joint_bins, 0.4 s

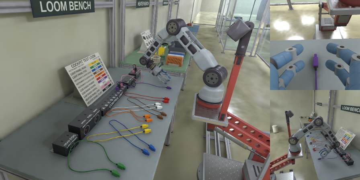R joints 21 45 100 -17 87 -101, 612 -201 81, -82 0 -58, 0 100 0, 42, tips 18 -29 147, 18 29 147, -18 29 147, -18 -29 147. Torso joints 415. Base. Camera 420 1260 679, 28 -86 -44, -94 -33 4

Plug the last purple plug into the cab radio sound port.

128 139 126 128 119 131 54 128 135 128 128 120 128 128 121 128 128 135 128 128 128 128 128
